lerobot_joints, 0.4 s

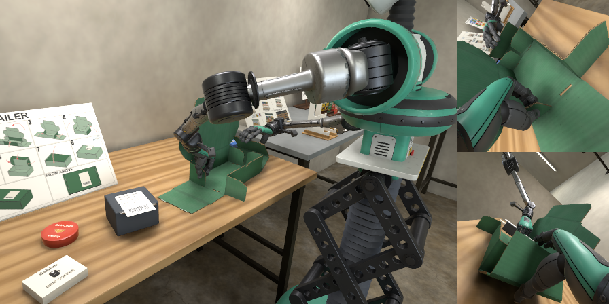R joints 28 29 -28 59 -56 75 76, 481 -121 861, 10 72 -69, 9 69 72, 96, tips 15 -13 123, 21 106 124, 4 106 125, -13 107 122, -28 104 102. L joints 75 45 -104 77 124 -38 -91, 508 162 824, 23 0 -97, 6 100 1, 0, tips 15 -40 123, 23 -52 125, 6 -51 122, -10 -43 56, -22 -42 51. Torso joints 332. Base. Camera -142 920 1308, 54 -76 -36, -80 -60 6
{"right_j1.pos": 27.8, "right_j2.pos": 28.9, "right_j3.pos": -28.2, "right_j4.pos": 59.1, "right_j5.pos": -55.6, "right_j6.pos": 74.8, "right_j7.pos": 75.9, "right_grip.pos": 100, "right_thumb_x.pos": 15.2, "right_thumb_y.pos": -12.5, "right_thumb_z.pos": 122.9, "right_index_x.pos": 20.9, "right_index_y.pos": 105.7, "right_index_z.pos": 124.1, "right_middle_x.pos": 3.8, "right_middle_y.pos": 106.1, "right_middle_z.pos": 125.2, "right_ring_x.pos": -12.7, "right_ring_y.pos": 106.8, "right_ring_z.pos": 121.7, "right_little_x.pos": -28.0, "right_little_y.pos": 104.0, "right_little_z.pos": 102.4, "left_j1.pos": 74.8, "left_j2.pos": 45.0, "left_j3.pos": -104.3, "left_j4.pos": 76.8, "left_j5.pos": 124.4, "left_j6.pos": -38.1, "left_j7.pos": -90.8, "left_grip.pos": 0, "left_thumb_x.pos": 15.2, "left_thumb_y.pos": -40.4, "left_thumb_z.pos": 122.9, "left_index_x.pos": 23.3, "left_index_y.pos": -52.0, "left_index_z.pos": 125.2, "left_middle_x.pos": 6.0, "left_middle_y.pos": -51.2, "left_middle_z.pos": 122.4, "left_ring_x.pos": -9.9, "left_ring_y.pos": -42.8, "left_ring_z.pos": 55.8, "left_little_x.pos": -21.9, "left_little_y.pos": -41.8, "left_little_z.pos": 50.6, "t1.pos": 332.2, "forward.pos": 0.0, "left.pos": 0.0, "turn_left.pos": 0.0}

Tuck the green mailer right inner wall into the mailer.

{"right_j1.pos": 29.4, "right_j2.pos": 29.7, "right_j3.pos": -30.8, "right_j4.pos": 66.6, "right_j5.pos": -62.4, "right_j6.pos": 71.7, "right_j7.pos": 84.3, "right_grip.pos": 100, "right_thumb_x.pos": 15.6, "right_thumb_y.pos": -12.7, "right_thumb_z.pos": 122.6, "right_index_x.pos": 20.9, "right_index_y.pos": 105.8, "right_index_z.pos": 124.6, "right_middle_x.pos": 3.9, "right_middle_y.pos": 105.6, "right_middle_z.pos": 125.1, "right_ring_x.pos": -12.6, "right_ring_y.pos": 106.9, "right_ring_z.pos": 121.6, "right_little_x.pos": -28.2, "right_little_y.pos": 104.4, "right_little_z.pos": 102.2, "left_j1.pos": 73.6, "left_j2.pos": 43.7, "left_j3.pos": -103.9, "left_j4.pos": 74.2, "left_j5.pos": 125.3, "left_j6.pos": -38.9, "left_j7.pos": -92.2, "left_grip.pos": 0, "left_thumb_x.pos": 21.7, "left_thumb_y.pos": -78.6, "left_thumb_z.pos": 100.2, "left_index_x.pos": 18.5, "left_index_y.pos": -31.7, "left_index_z.pos": 114.0, "left_middle_x.pos": 4.5, "left_middle_y.pos": -34.5, "left_middle_z.pos": 112.9, "left_ring_x.pos": -10.1, "left_ring_y.pos": -43.0, "left_ring_z.pos": 55.7, "left_little_x.pos": -21.2, "left_little_y.pos": -41.0, "left_little_z.pos": 51.0, "t1.pos": 332.1, "forward.pos": 0.0, "left.pos": 0.0, "turn_left.pos": 0.0}
